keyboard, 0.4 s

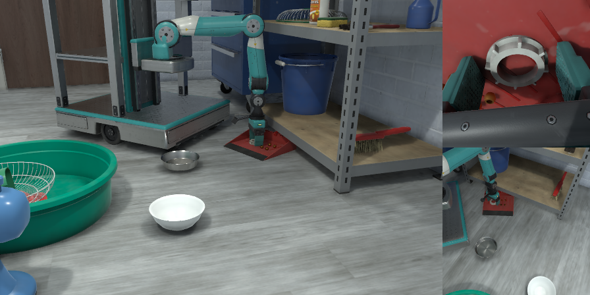R 158 589 1734, 0 100 0, -18 0 98, 78. Camera 607, 0 34 94, 100 0 0

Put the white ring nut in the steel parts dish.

> f1 x33
